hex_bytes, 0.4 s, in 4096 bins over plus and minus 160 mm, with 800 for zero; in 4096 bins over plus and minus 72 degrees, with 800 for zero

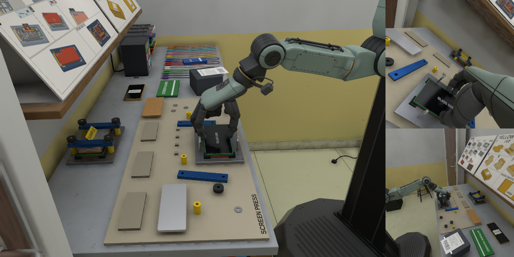R 52 452 753, -1 100 5, -100 -1 3, 55, tips 19 20 148, 31 93 150, 8 94 149, -13 49 74. Base. Camera 504, -2 50 87, 100 3 0

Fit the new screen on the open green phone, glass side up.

80080080080080080077B7FF7F38018008008008008008008007FF81A800800800
